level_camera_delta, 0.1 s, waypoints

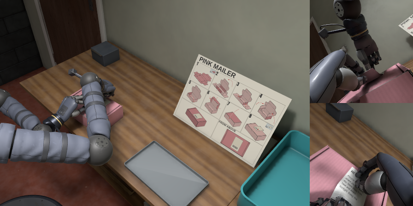R -243 884 1008, -18 98 11, 49 -1 87, 2, tips 15 38 124, 23 56 125, 6 54 124, -9 40 66, -22 39 60. L -291 869 948, 56 46 69, -29 89 -35, 0, tips 14 -40 124, 18 -52 126, 4 -53 125, -12 -45 120, -27 -49 110. Base. Camera 1750, 0 67 74, 100 0 0

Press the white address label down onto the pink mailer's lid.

R499506498499500501502t500500500i500500500m500505504r500500500l500500500 L504498504489500509514t500512500i497486499m500490500r500486501l500487500 B500500500
